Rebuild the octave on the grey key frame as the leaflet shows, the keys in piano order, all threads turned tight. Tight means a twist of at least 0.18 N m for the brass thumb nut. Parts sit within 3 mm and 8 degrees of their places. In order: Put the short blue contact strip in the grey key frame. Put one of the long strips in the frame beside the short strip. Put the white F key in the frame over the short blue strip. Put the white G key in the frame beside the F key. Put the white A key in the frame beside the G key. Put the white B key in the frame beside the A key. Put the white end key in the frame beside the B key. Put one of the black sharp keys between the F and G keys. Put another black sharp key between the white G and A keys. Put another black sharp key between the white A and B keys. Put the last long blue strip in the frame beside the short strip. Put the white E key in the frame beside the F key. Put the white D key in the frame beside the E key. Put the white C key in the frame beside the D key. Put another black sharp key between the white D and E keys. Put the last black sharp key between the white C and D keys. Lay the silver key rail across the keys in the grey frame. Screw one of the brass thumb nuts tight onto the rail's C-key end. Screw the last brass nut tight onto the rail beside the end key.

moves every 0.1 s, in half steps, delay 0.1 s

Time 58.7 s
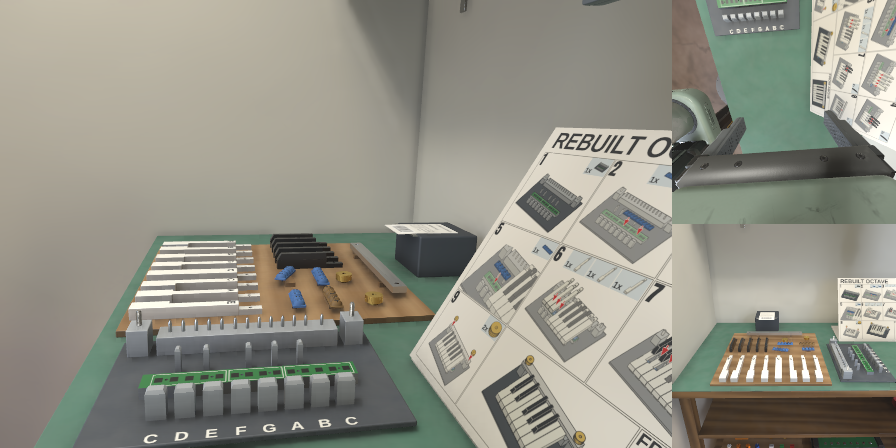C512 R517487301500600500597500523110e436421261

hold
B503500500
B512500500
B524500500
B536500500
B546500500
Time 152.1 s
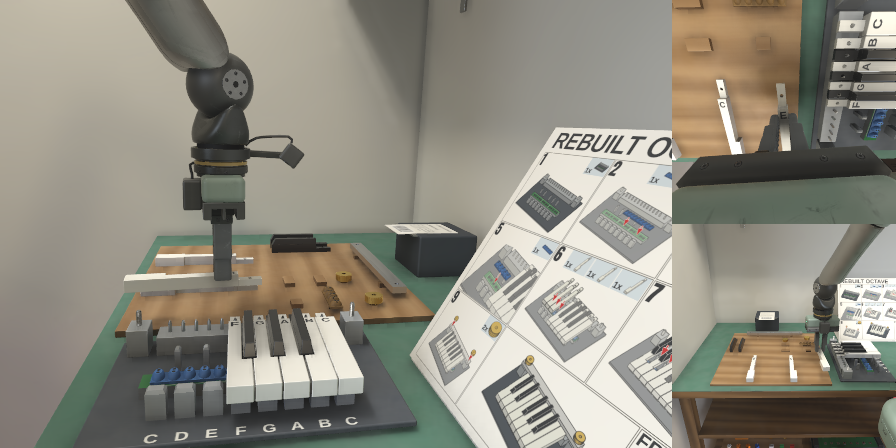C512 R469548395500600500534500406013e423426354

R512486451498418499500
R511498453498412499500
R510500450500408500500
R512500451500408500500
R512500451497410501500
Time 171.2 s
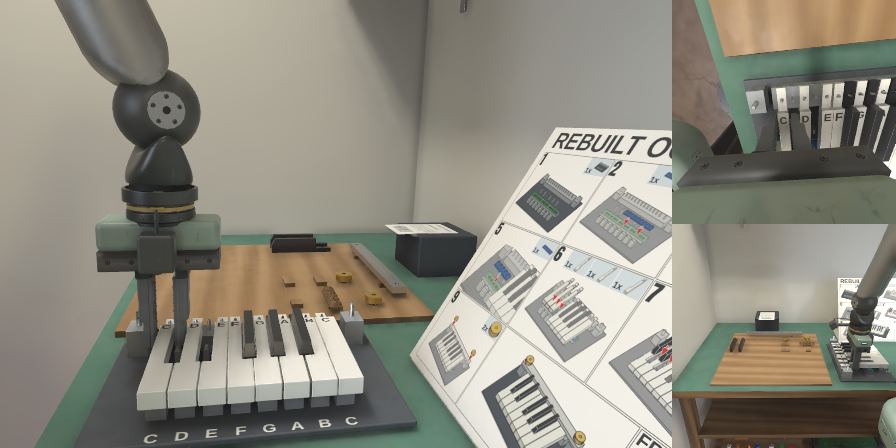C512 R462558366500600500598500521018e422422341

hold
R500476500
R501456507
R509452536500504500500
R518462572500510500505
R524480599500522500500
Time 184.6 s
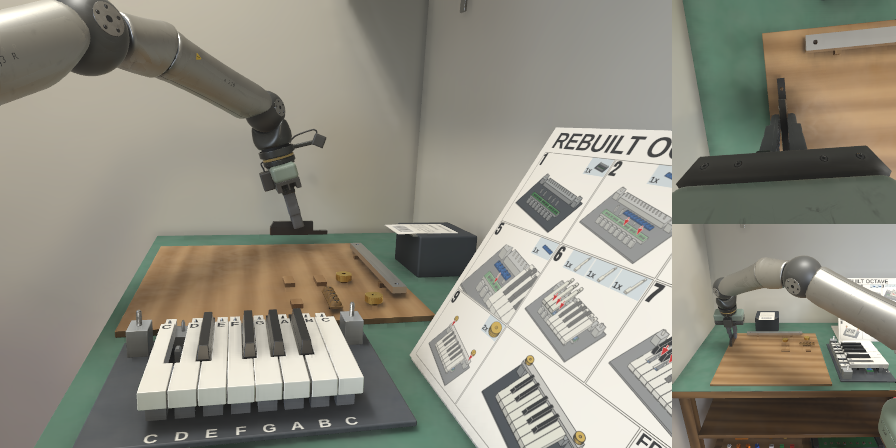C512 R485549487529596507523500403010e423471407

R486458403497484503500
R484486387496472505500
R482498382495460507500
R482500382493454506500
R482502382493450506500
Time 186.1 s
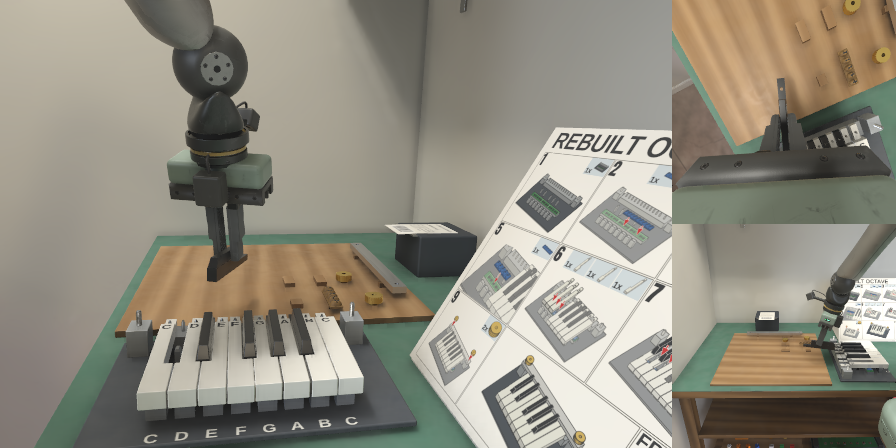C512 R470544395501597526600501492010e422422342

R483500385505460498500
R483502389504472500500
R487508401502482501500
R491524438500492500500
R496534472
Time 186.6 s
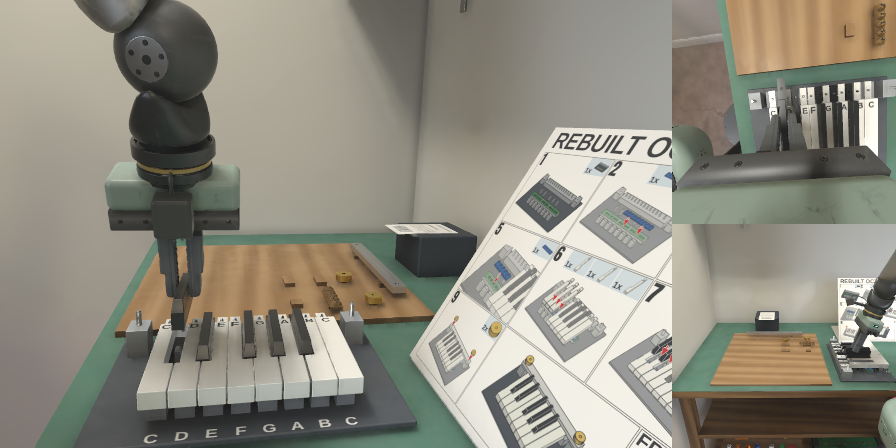C512 R466545366494595529598500520010e415419330

R501526492
hold
hold
hold
hold
hold
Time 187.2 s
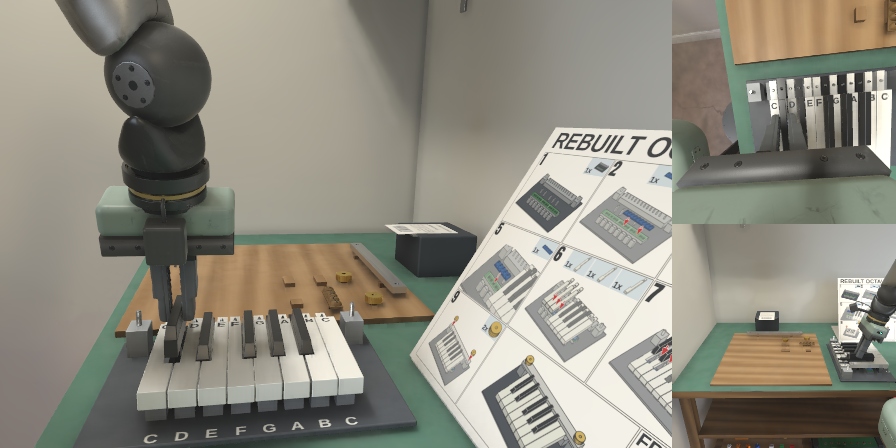C512 R466549364494596529598500520010e418420331

R500500500
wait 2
R500502500501500498500
R500504500
R500510500
R499516502
R500518500
R500514500
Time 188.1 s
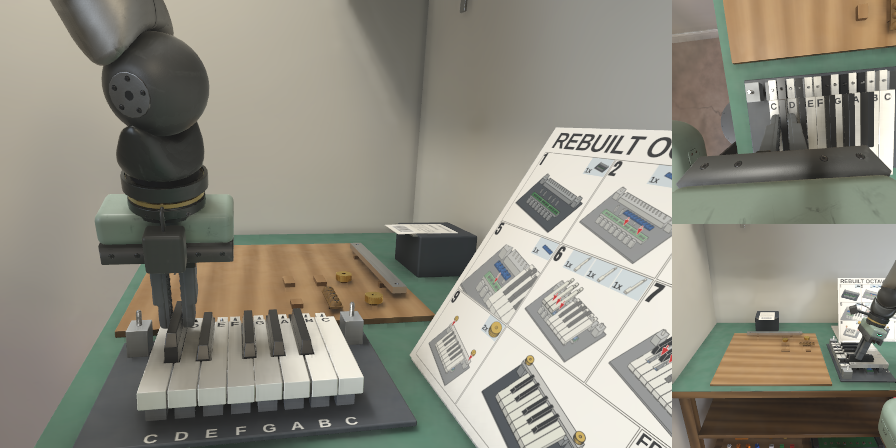C512 R466551364495596529598499521010e420421331

R499508502
R500502500
hold
hold
hold
R500500500500500500510
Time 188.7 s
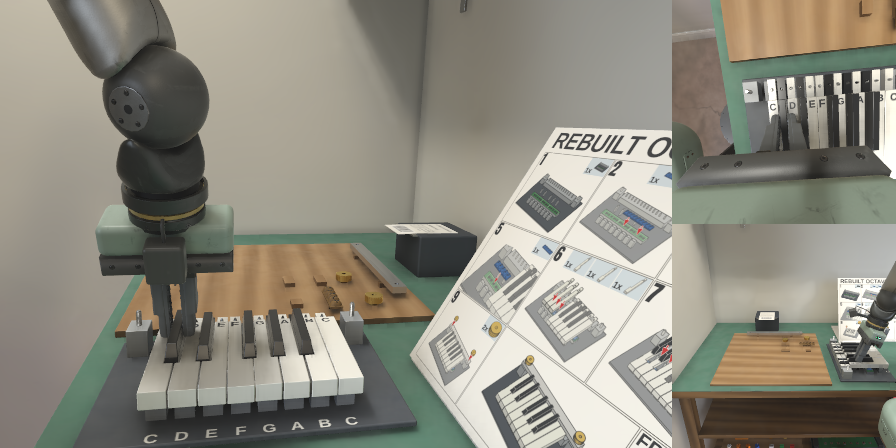C512 R466553364495596529598499521010e422421332

R500500500500500500506
hold
hold
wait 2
R502478501
R508460508500502500500
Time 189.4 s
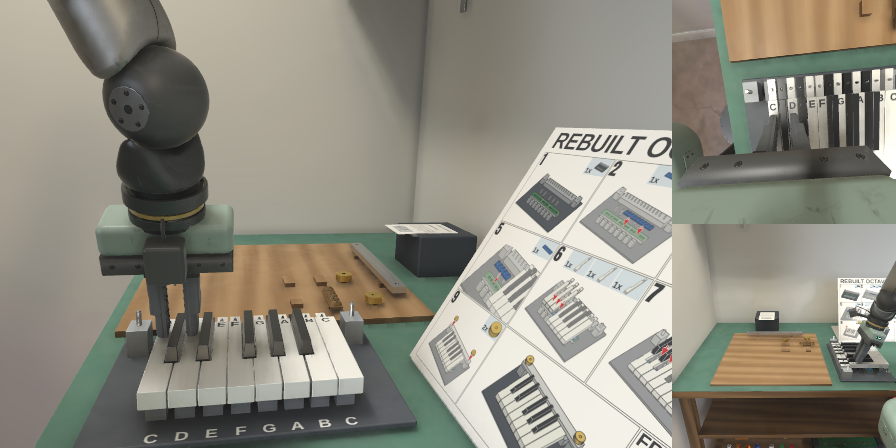C512 R466553364494596529598500520016e422421332

R532470537498520506500
R559490566495542513518
R567500569491562516500
R556500558488578519500
R551500554488584519500
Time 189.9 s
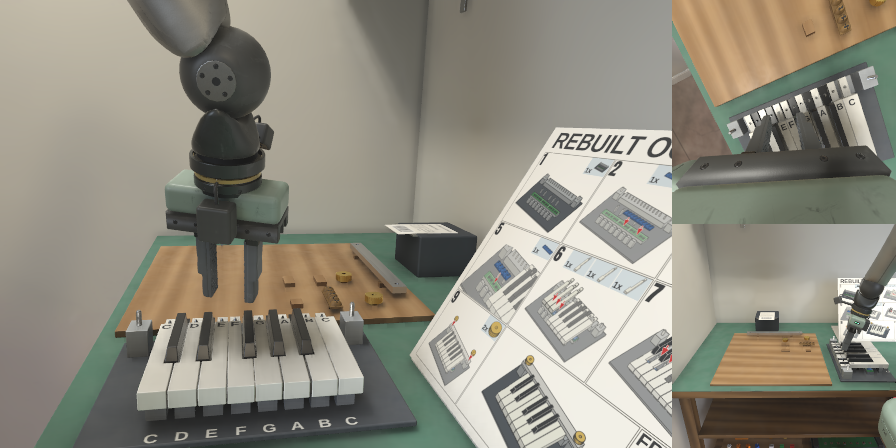C512 R479548378496597525596511475034e427423339

R550500551488586519500
R546500550490586518500e527520544
R548500550489586515500e526522546
R549502549489588515500
R548502550490588513500
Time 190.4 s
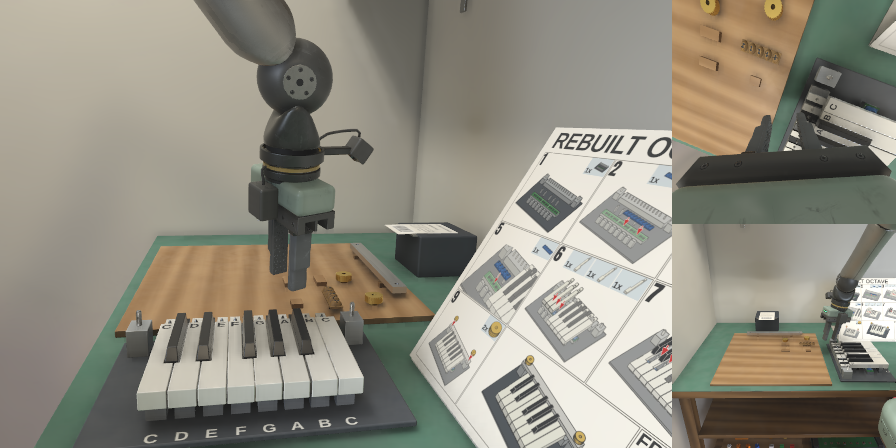C512 R493548392496598517544517412034e435429352

R548500550489588511500
R546500550490588509500
R546500550491586507500
R549500549491586507500
R549500549491588505500
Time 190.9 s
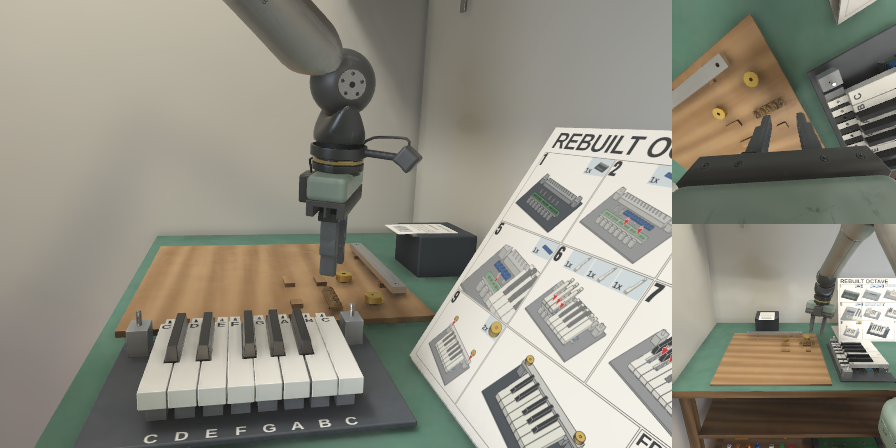C512 R505548405498600510470509405034e437437367

R548502550491588505500
R549500553492588503500
R553502555491586501500
R562504565494576500500
R566512571496560498500
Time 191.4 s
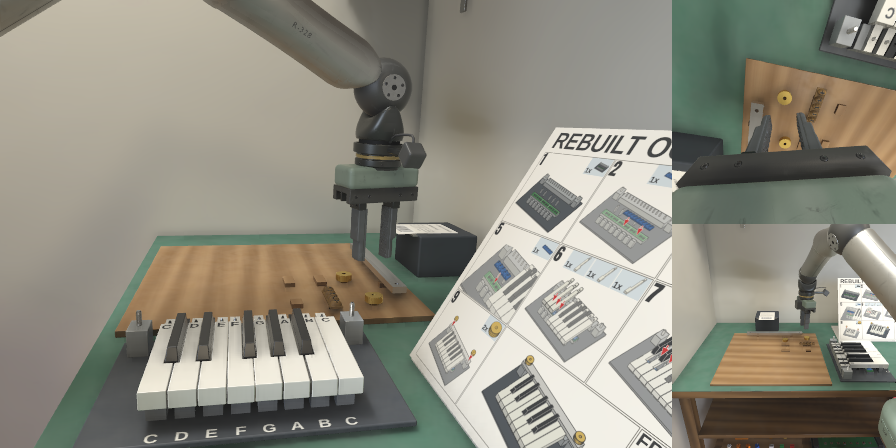C512 R519548420499600502409500458034e441453385

R547530548496534498500
R519542521
R507530505
R503510499
hold
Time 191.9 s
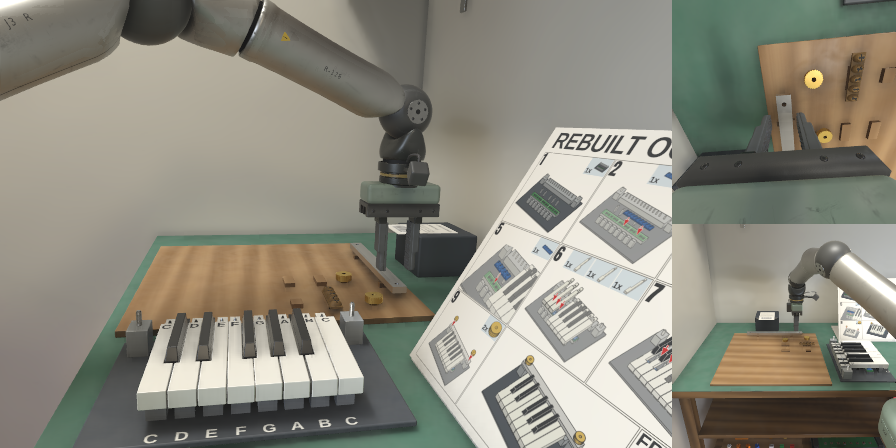C512 R528555429500600499402500478034e449469392

hold
hold
R498514499
R497528497
R499532497
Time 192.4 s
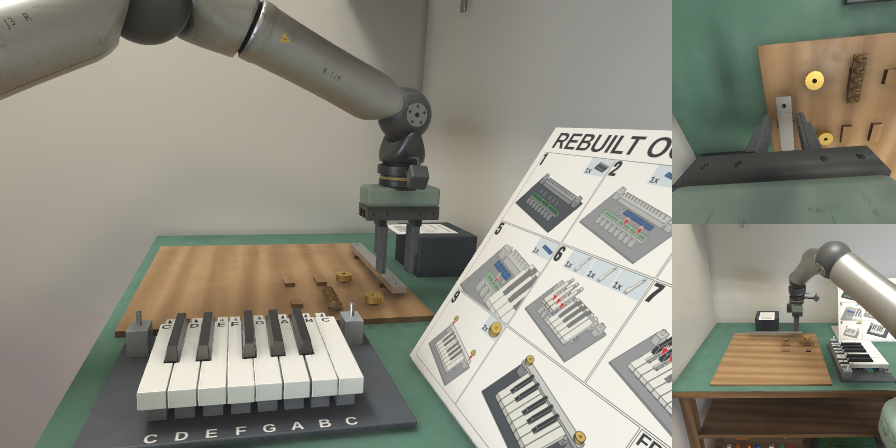C512 R527558428500600500403500478034e449469392

R501524498
R500514500
hold
hold
R500500500500502500466
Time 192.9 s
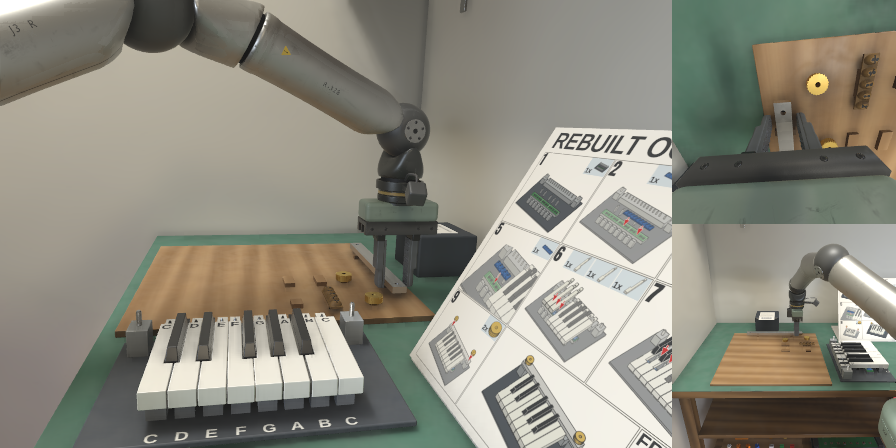C512 R527561428500600500403500478034e450471393

hold
hold
hold
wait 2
R500472500
R498444495500498500500
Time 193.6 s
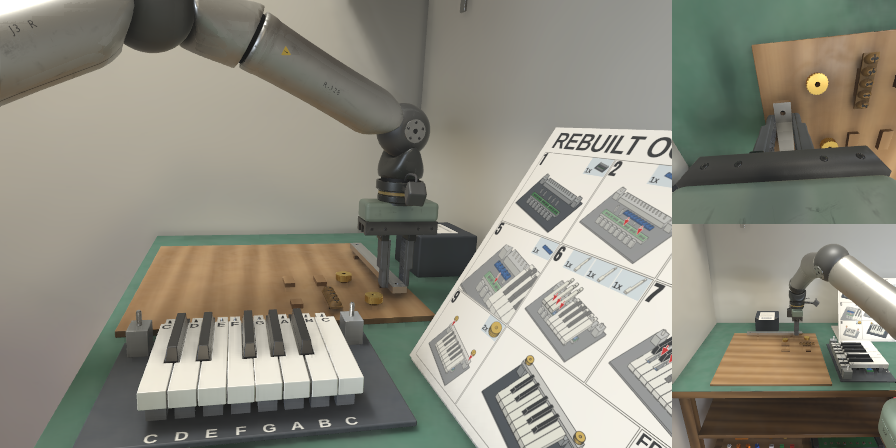C512 R527561428500600500402500479022e450471393

R488428476502488501500
R479430452502476501500
R472452438500452500500
R468482437500430500500
R470498438499420502500
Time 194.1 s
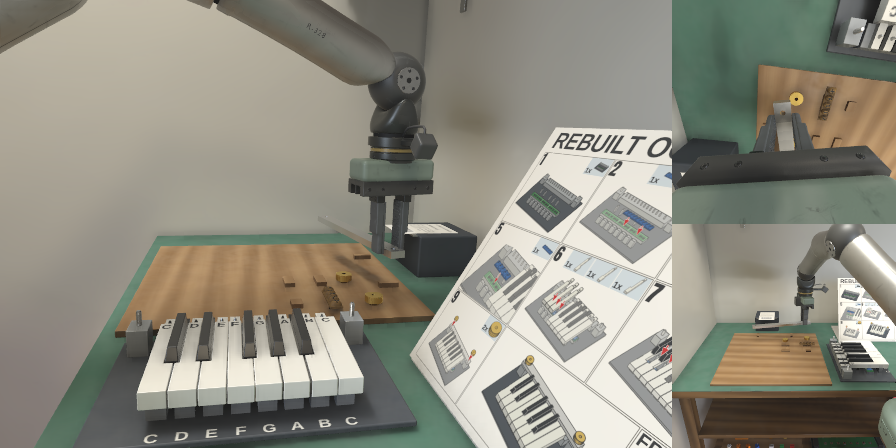C512 R522545417501600500413501452022e444456386

R470498436499420502500
R470500436500420500500
R469500435500418500500
R468498437499418502500
R470500436499422502500
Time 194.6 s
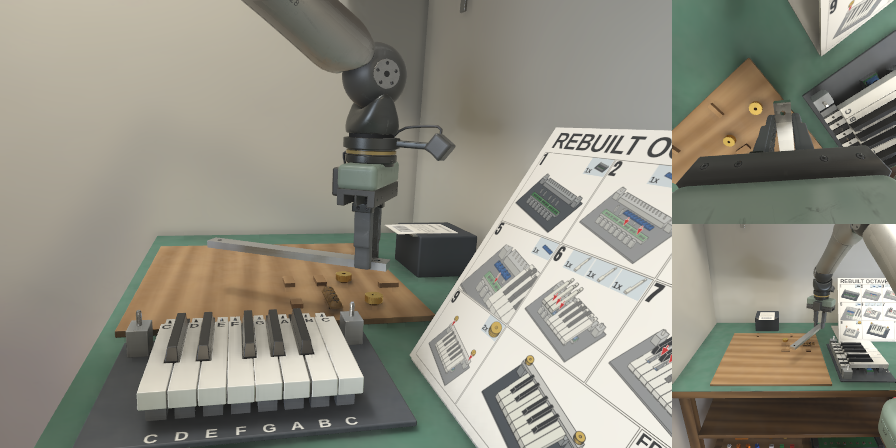C512 R514545399501600500473500404022e441442372

R468504432499432502500
R468508432499446502500
R480520455501470503500
R491532481
R497524497
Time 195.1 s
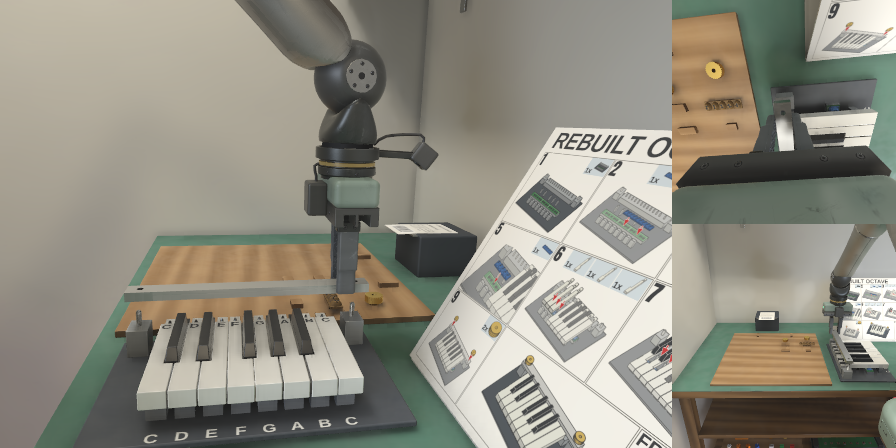C512 R507549384500600501522501402022e439434360

hold
hold
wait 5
R498498499498502499500
hold
hold
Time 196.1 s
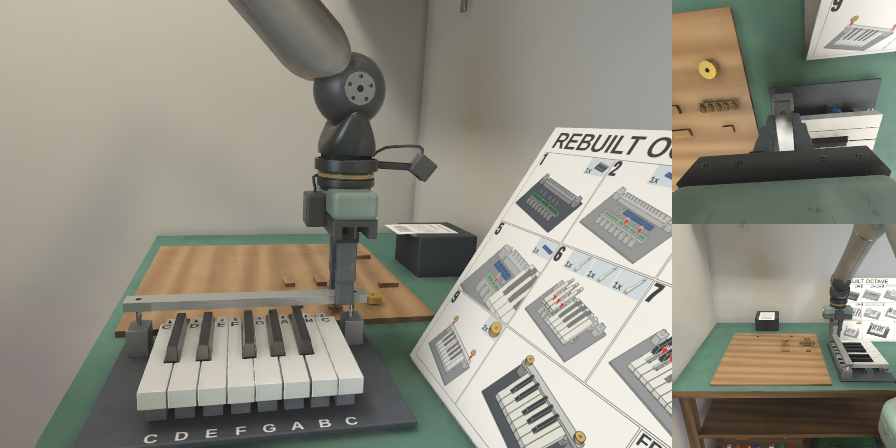C512 R506551384501600500520500402022e439435361

hold
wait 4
R500502500
R500504500
R500508500
R500512500
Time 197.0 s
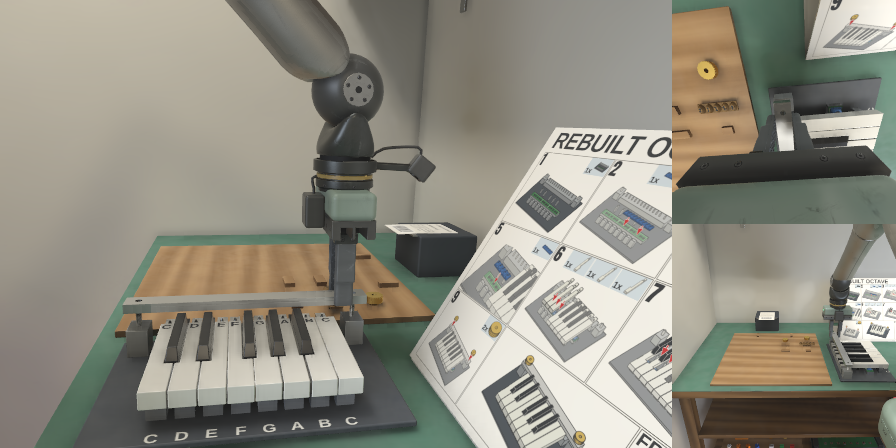C512 R506552384501600500520500402022e440435361

R500514500
R500512500
R500508500
hold
hold
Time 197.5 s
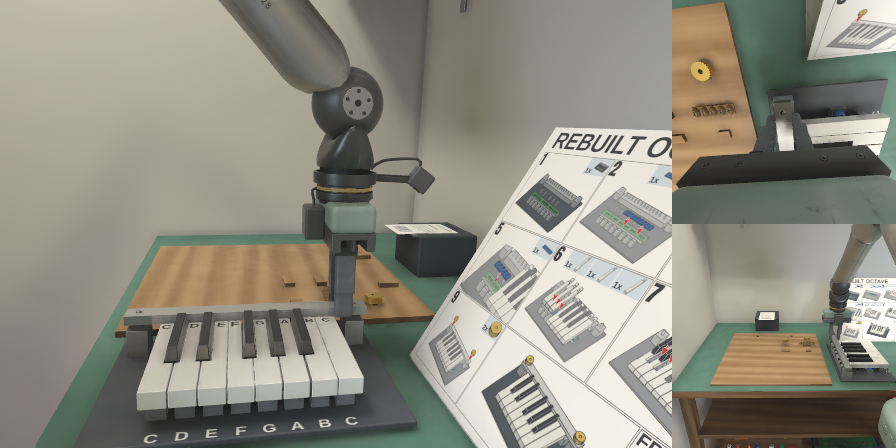C512 R507554384501600500520500402022e441437362

hold
hold
R500500500500500500510
R500500500500500500507
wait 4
R500478500
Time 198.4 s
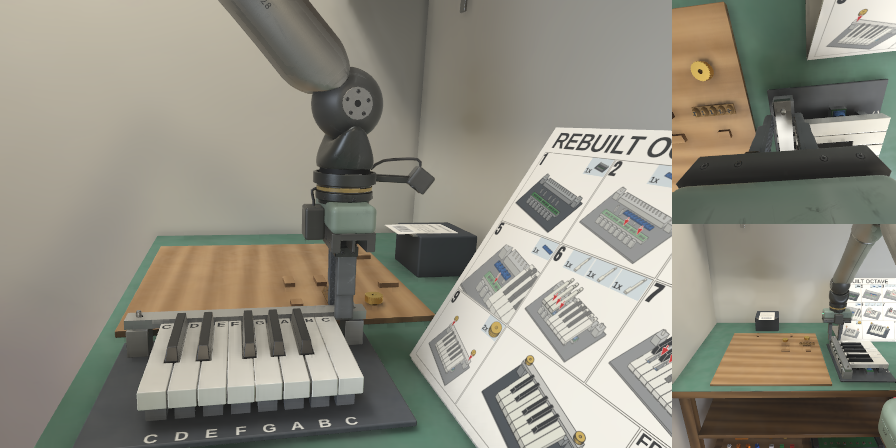C512 R506554384501600500520500402029e441437362

R501460503500494500508
R509466521500468500500
R516486539499442502500
R516496539499424502500
R512498529500416500500
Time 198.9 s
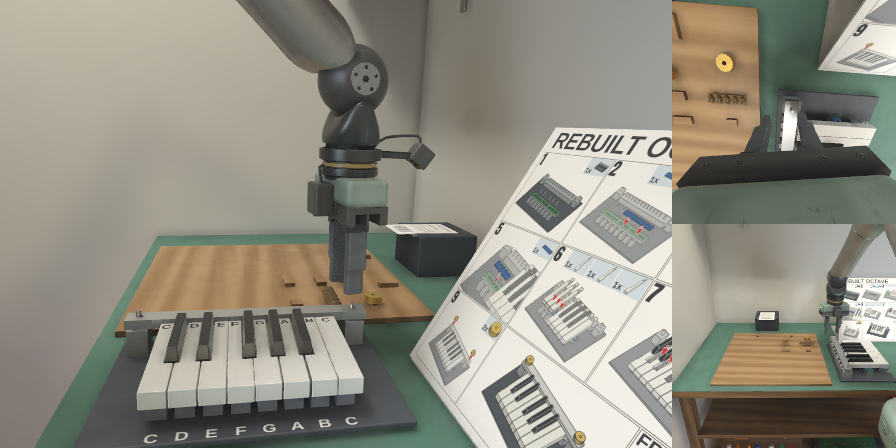C512 R508548388500600500543500410037e441436361

R510500524500414500500
R511502526500414500500
R511500526500414500500
R511500526502414501500
R511500526502414501500
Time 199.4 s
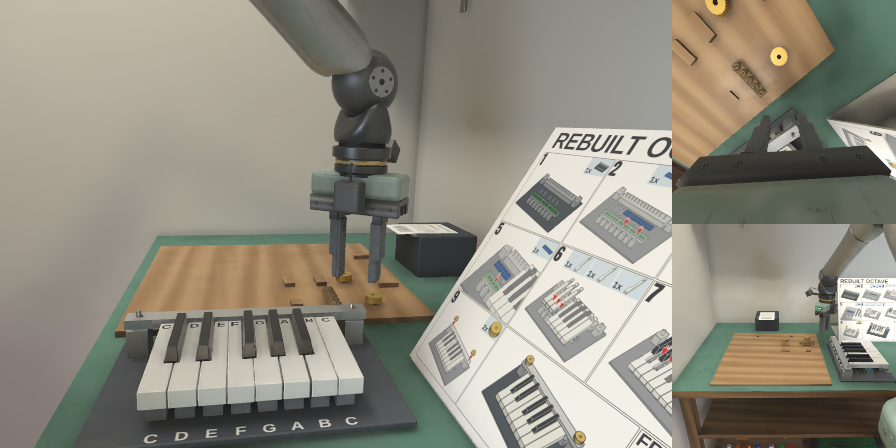C512 R512548397500600500598500478037e448439359

R512500524500414500500
R509500525500414500500
R511500526500414500500
R512500524500414500500
R511500526500414500500
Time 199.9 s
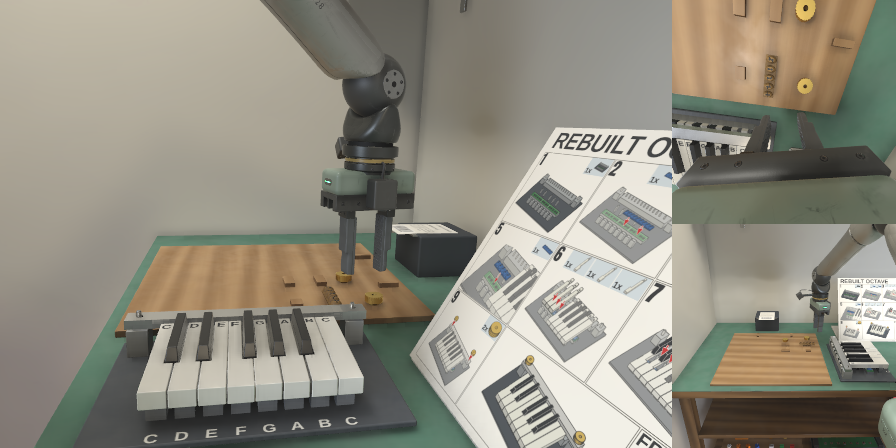C512 R515548404500600500582501558037e454443357

R511500526502414501500
R511502526502416501500
R515510532501420498500
R514522538501430498500
R510538528500460500500
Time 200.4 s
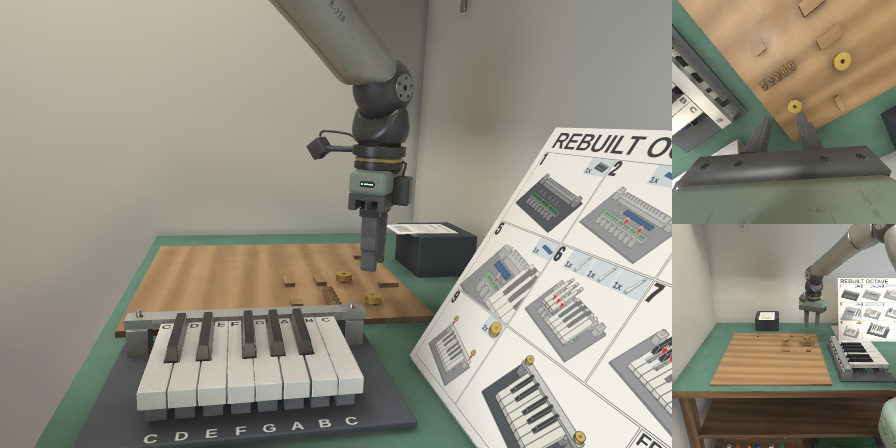C512 R518549412500600500515500599037e461449357

R504544510500488500500
R501528503
hold
R500500500
hold
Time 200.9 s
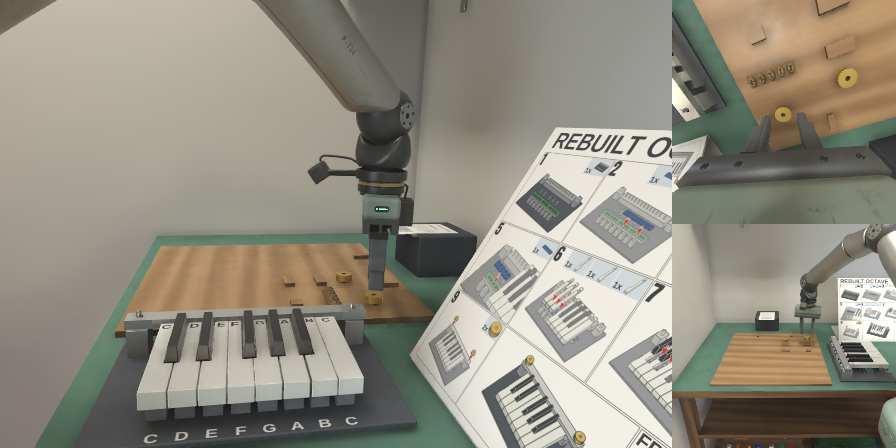C512 R519556414500600500504500600037e464453359

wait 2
R498514499
R498528499
R498530499
R498524499
R500514500
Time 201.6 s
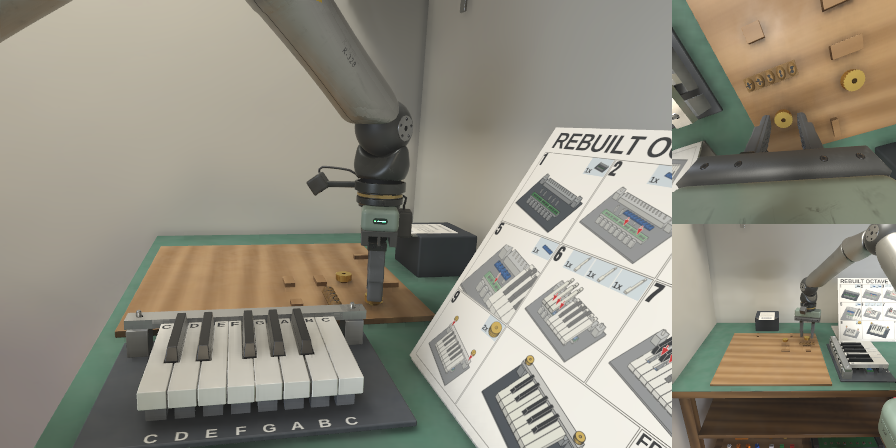C512 R519561414500600500504500600037e465454360

hold
hold
R500500500500500500463
hold
hold
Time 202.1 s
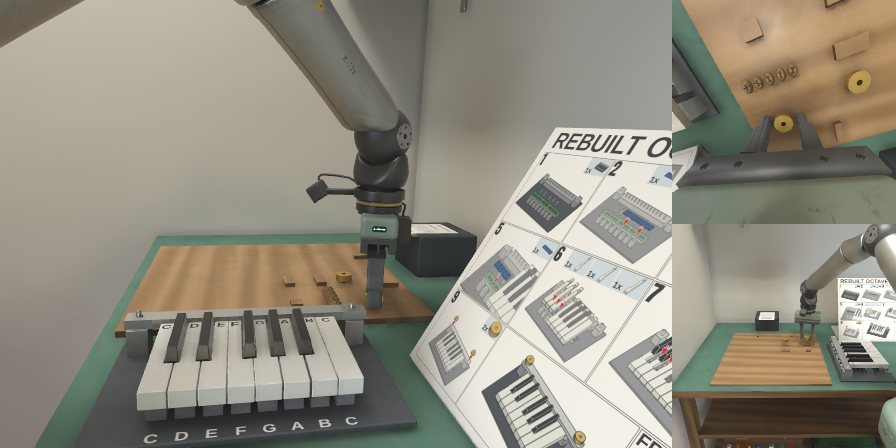C512 R519563414500600500504500600035e465455360

hold
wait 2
R500466500
R495432496
R471416481500498500500
R446424464500496500500
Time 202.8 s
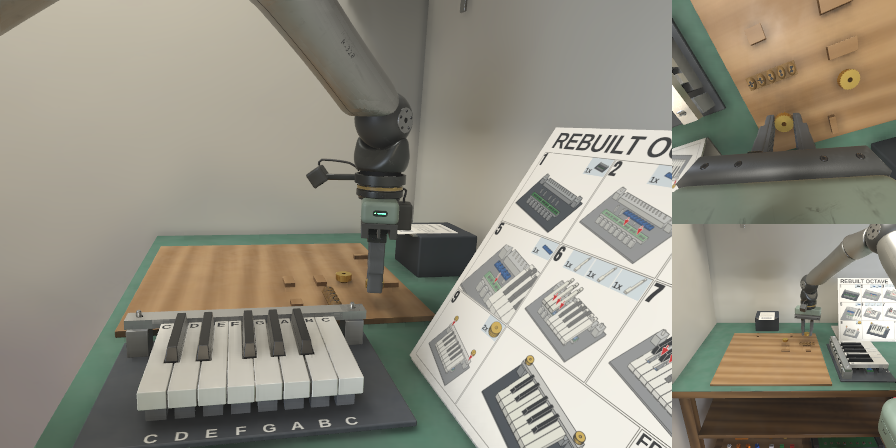C512 R518555414500600500504500600024e463452359

R419450449500492500500
R401482437499486502500
R393498434499482502500
R394500432499482502500
R394502432499482502500
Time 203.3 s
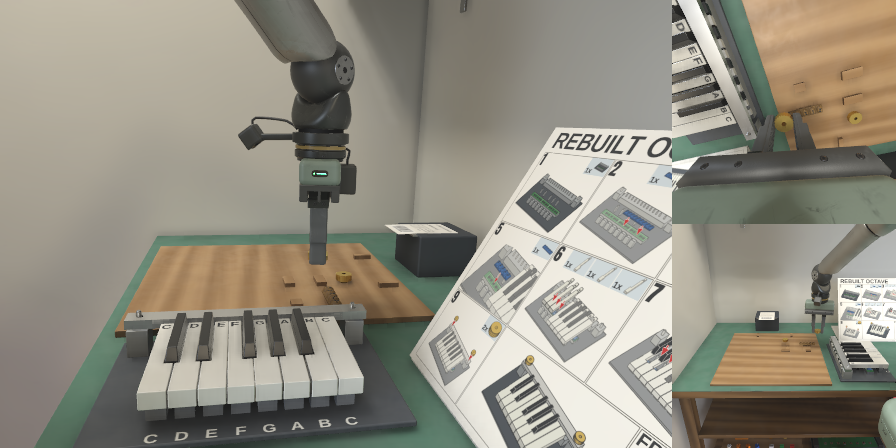C512 R496544400501600500494500600024e445433346

R393500434499482502500
R393500434499482502500
R393500434499482502500
R399502436500486500500
R409506443500490500500
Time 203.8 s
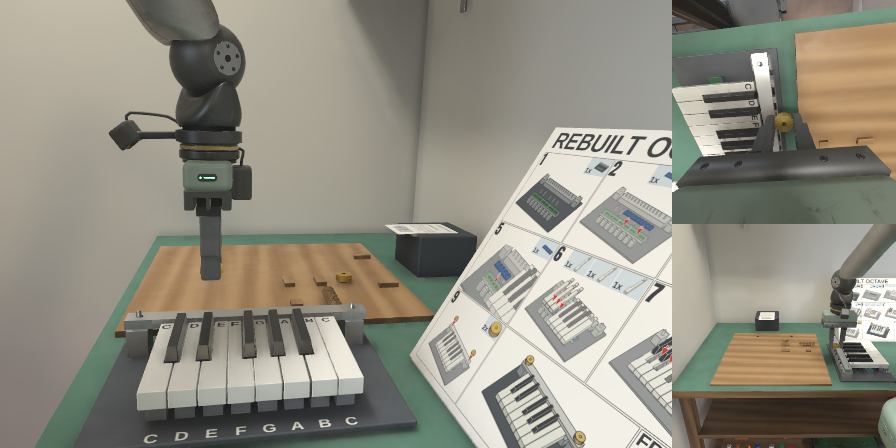C512 R463545379500600500476500597024e416420334

R440522462499494502500
R472534484
R492526494
hold
R500500500
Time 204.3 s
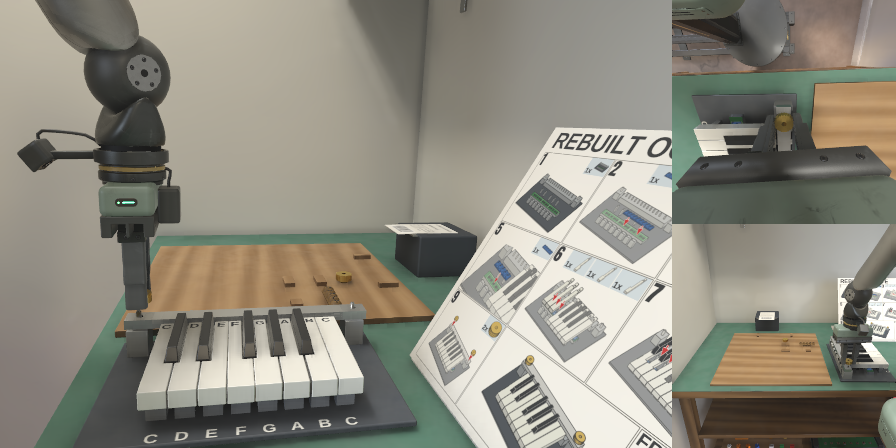C512 R452550372500600500472500596024e413419333

hold
hold
hold
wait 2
R502504501
R502506501
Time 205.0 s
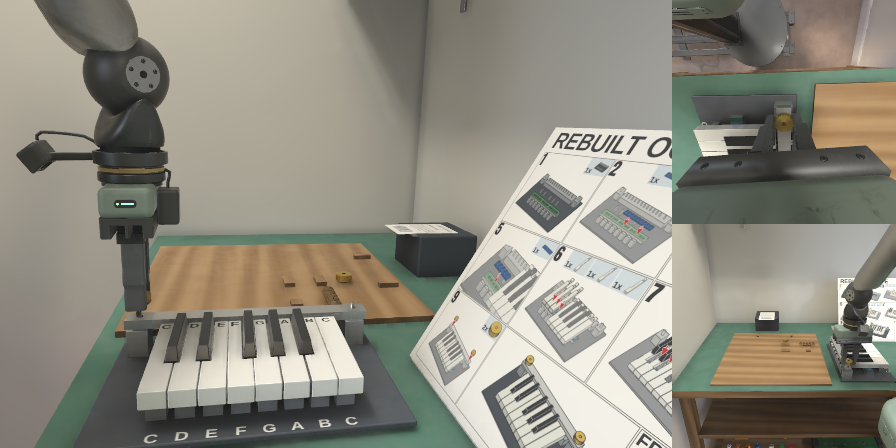C512 R452550372500600500472500596024e414420334

R500508500
R500508500
R500508500
hold
hold
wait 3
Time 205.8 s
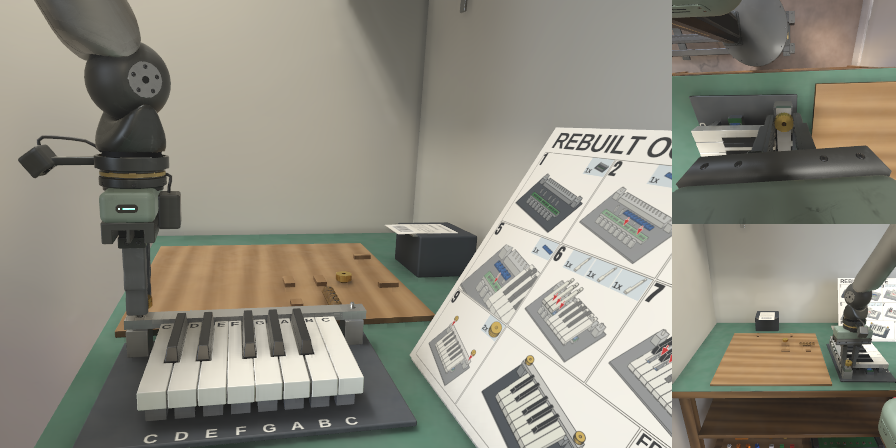C512 R452551372500600500472500596024e415420334

R500500500
R500494500
R498492499
hold
hold
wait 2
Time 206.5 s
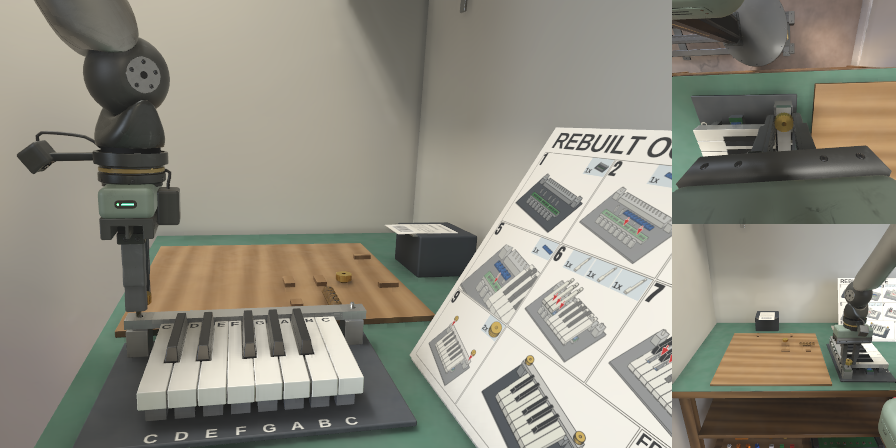C512 R452550372500600500472500596024e413420334

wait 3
R503502499
R503506499
R500508500
R498508499
R498508499
hold
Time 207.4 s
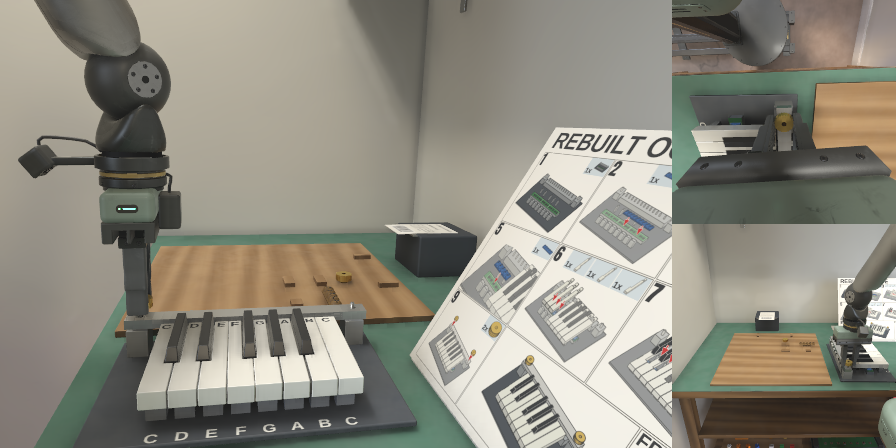C512 R453551372500600500472500596024e415420334

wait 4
R498500499
R498494499
R500492500
hold
hold
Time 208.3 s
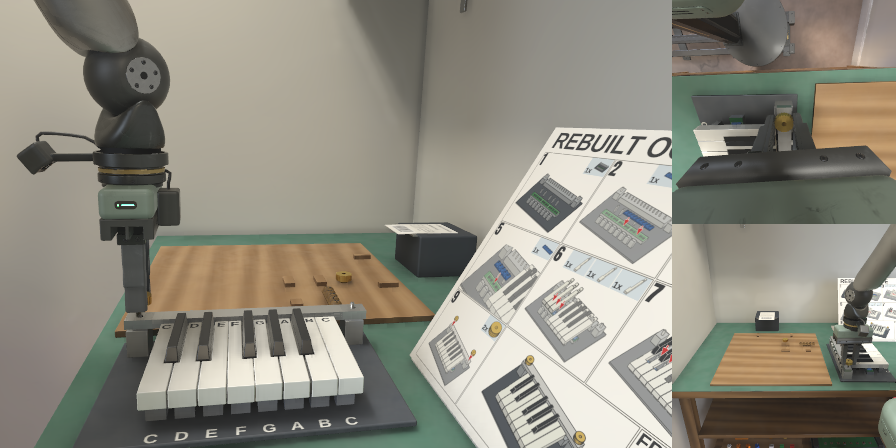C512 R453550372500600500472500596024e414420334

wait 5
R500502500
R498506499
R498508499
R500508500
R500508500
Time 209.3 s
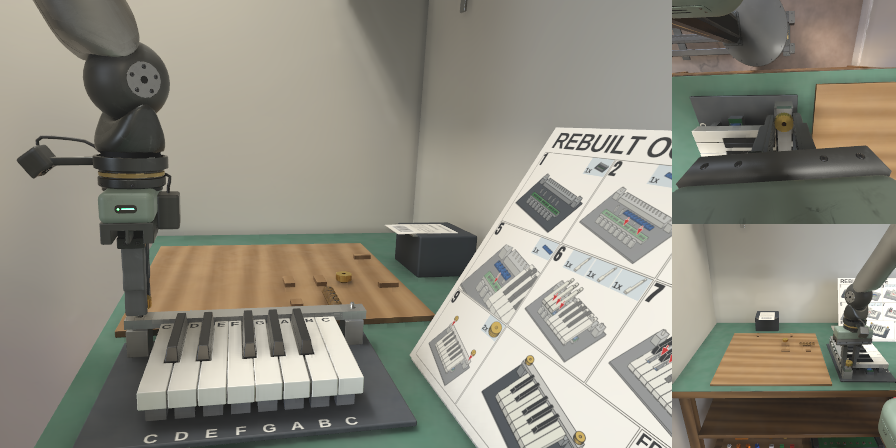C512 R452552372500600500472500596024e415420334

hold
hold
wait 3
R501502503500546500500
R501502503500592500500
R501502503500608500500
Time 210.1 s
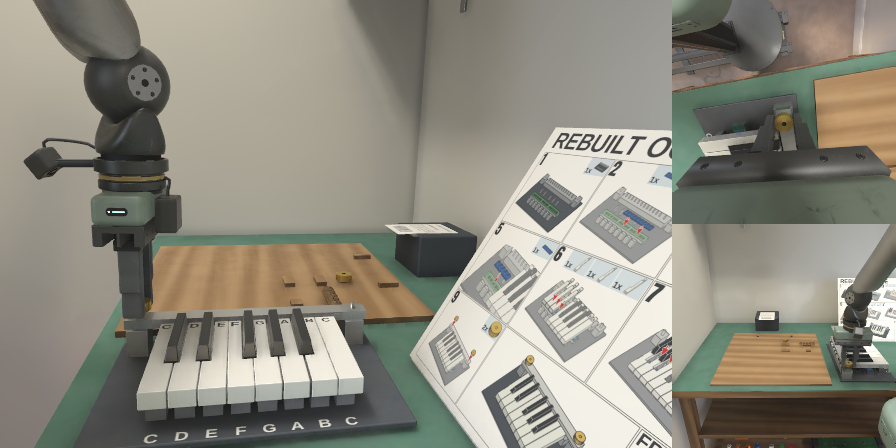C512 R452552372500600500506500600024e415420335

R502502501500608500500
R502502501500608500500
R501502503498610499500
R501502503498610499500e504500500
R501502503500608500500
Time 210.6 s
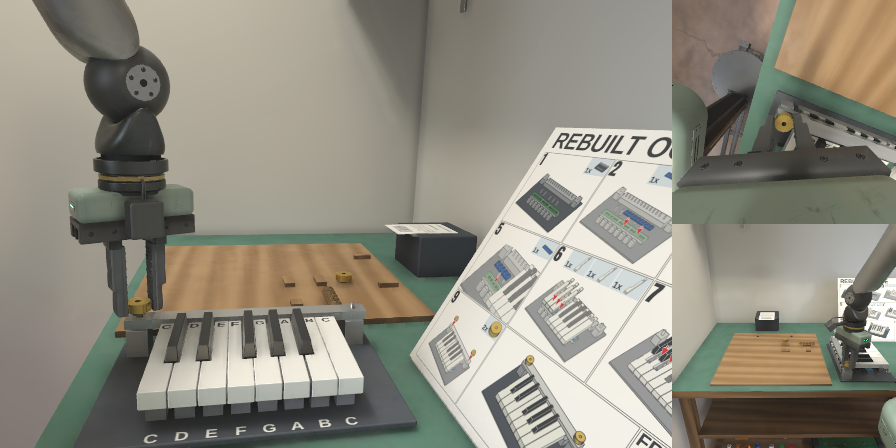C512 R452552372500600499589500545024e415420335

R502502501500608500500
R502502501500610500500
R500502500500610500500
R500502500500610500500
R500502500500610500500
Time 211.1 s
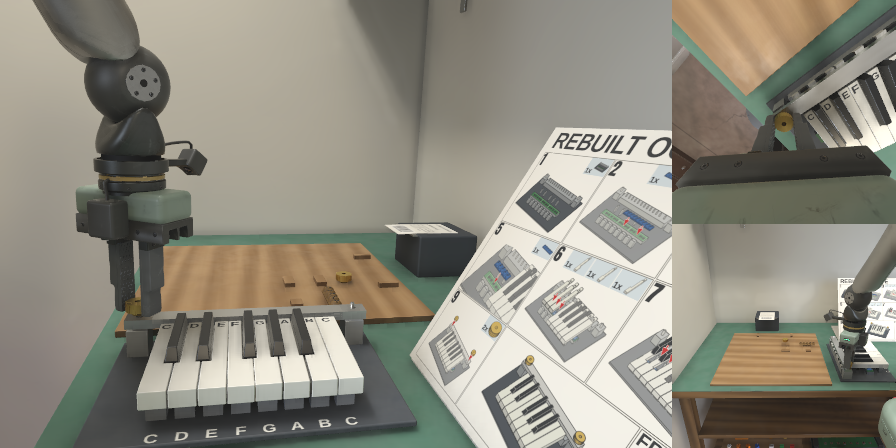C512 R452552372500600500584500446024e414420336

R500502500500608500500
R500502500500608500500
R500502500500610500500
R500502500498610499500
R500502500498608499500
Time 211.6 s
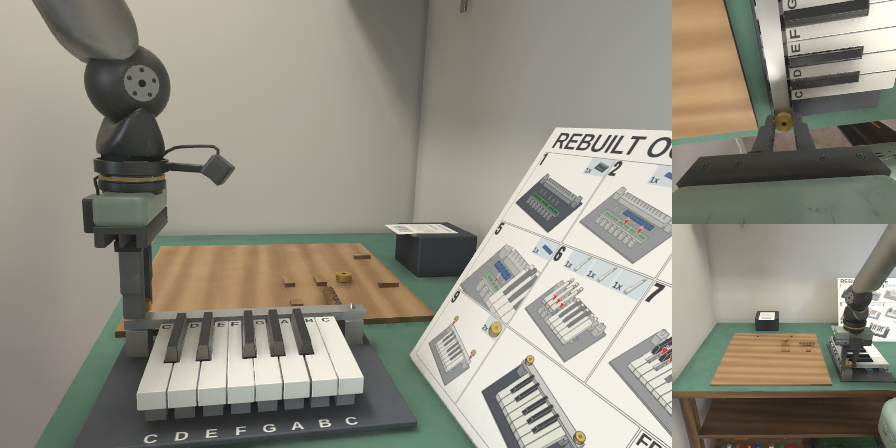C512 R452552372500600500507500400024e413420337

R500502500500608500500
R500500500500608500500
R500500500498610499500
R500500500498608499500
R500500500500608500500
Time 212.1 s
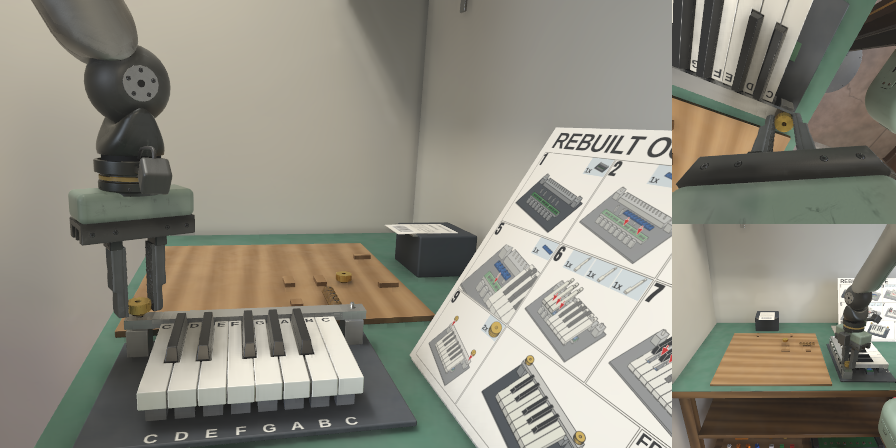C512 R452552372500600500412500452024e412420338

R500500500500608500500
R500500500500608500500
R500500500500602500500
R500500500498568499500e503500497
R500500500500532500510
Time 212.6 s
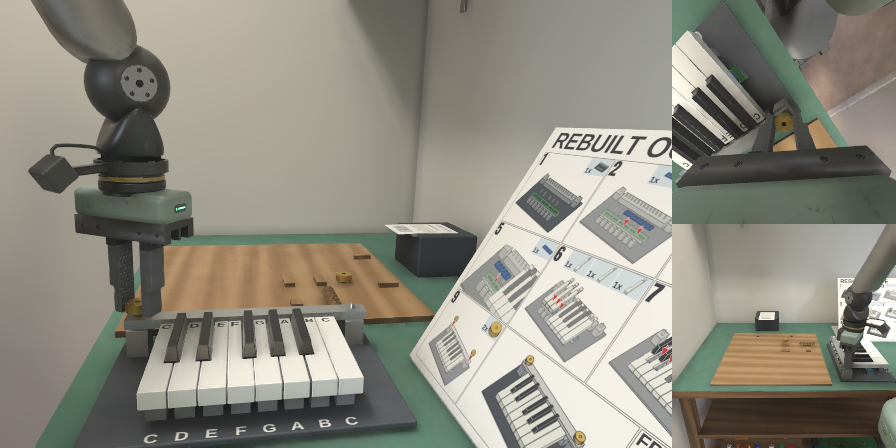C512 R452552372500600499408500540024e412420338

R500500500500512500507
hold
R500500500500500500500
R500500500500492500500
R500500500500454500500
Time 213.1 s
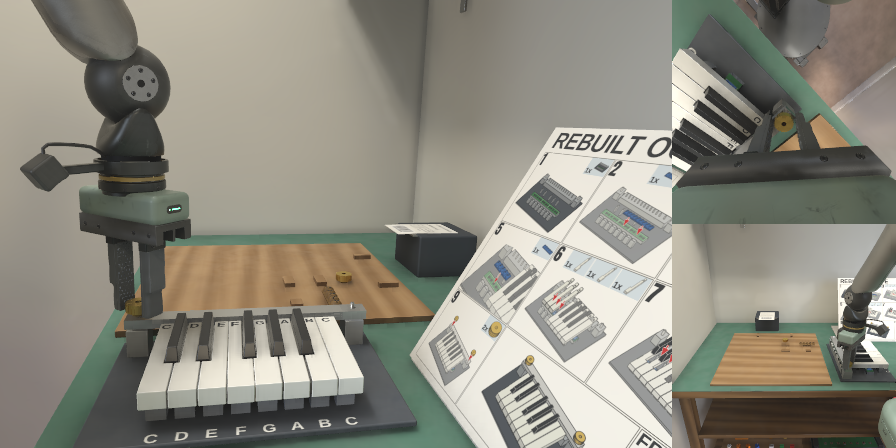C512 R452552372500600500410500544031e412420338

R500500500500414500500
R500500500500396500500
R500500500500392500500
R500500500502392501500
R500500500502392501500
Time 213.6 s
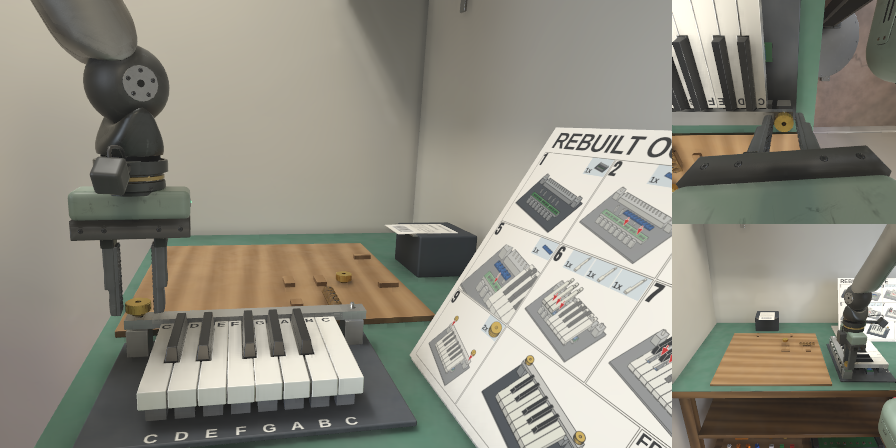C512 R452552372500600500412500452031e412420338

R500500500500392500500
R500500500500392500500
R500500500500392500500
R500500500500392500500
R500500500500392500500
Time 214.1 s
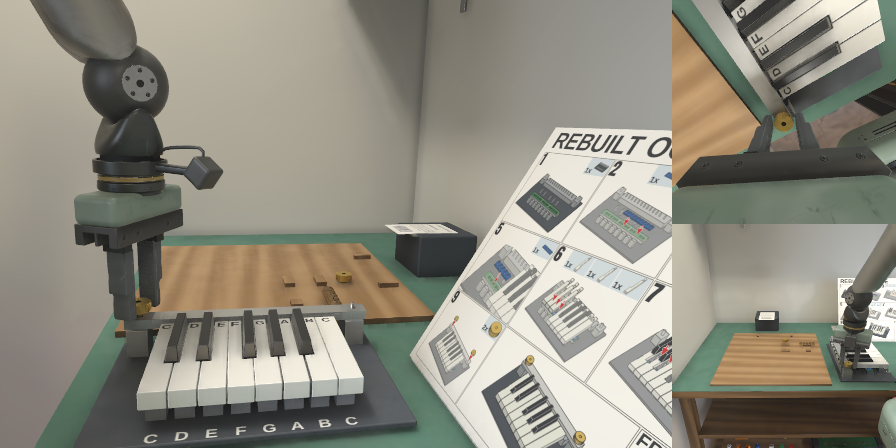C512 R452552372500600500487500401031e413420337

R500500500500392500500
R500500500500394500500
R500500500500394500500
R500500500500392500500
R500500500498392499500e509500493
